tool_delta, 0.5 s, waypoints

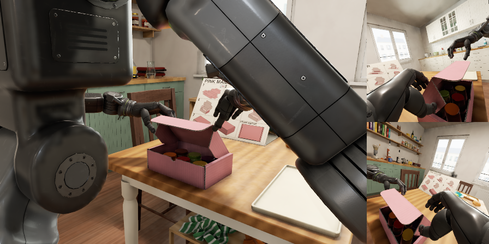R 95 157 711, -36 82 45, 21 -40 89, 46, tips 15 16 124, 21 77 125, 4 78 125, -13 78 122, -28 80 109. L -60 223 881, 58 70 -41, -81 55 -19, 45, tips 15 -17 125, 21 -77 125, 4 -77 125, -12 -78 122, -27 -79 109. Base. Camera 353, 0 22 97, 100 -1 0

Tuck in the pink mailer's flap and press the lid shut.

R564528525512471531499t500500500i500500500m500500500r500499500l500500500 L500500500500500500499t501500500i500502501m500500500r500500500l500500500 B500500500
